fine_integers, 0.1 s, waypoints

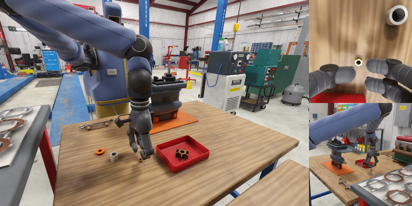R 815 -132 38, -1 0 -100, -100 3 1, 13, tips 0 -19 158, 15 17 160, -15 17 160. Camera 1212 -310 384, -81 47 -33, 50 87 2
81479,-13246,3827,21807,-22563,-78,1318,0,-1857,15829,1517,1723,15976,-1517,1700,15975

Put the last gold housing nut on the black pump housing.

81483,-13221,3427,21798,-22605,-56,1325,0,-1859,15832,1517,1771,15967,-1517,1772,15956
